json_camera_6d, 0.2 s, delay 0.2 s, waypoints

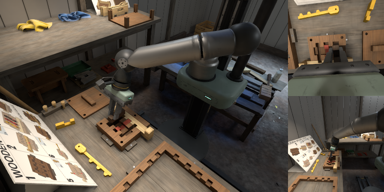R -119 72 739, -26 86 44, -73 -48 48, 21. Base. Camera 622, 6 -75 -66
{"arm": {"position": [-0.119, 0.072, 0.739], "rotation": [-0.626, 0.196, -0.755, -0.733, -0.477, 0.484], "gripper": 0.021}, "base": [0.000, 0.000, 0.000]}

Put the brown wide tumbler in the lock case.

{"arm": {"position": [-0.119, 0.075, 0.741], "rotation": [-0.630, 0.193, -0.752, -0.729, -0.480, 0.488], "gripper": 0.000}, "base": [0.000, 0.000, 0.000]}
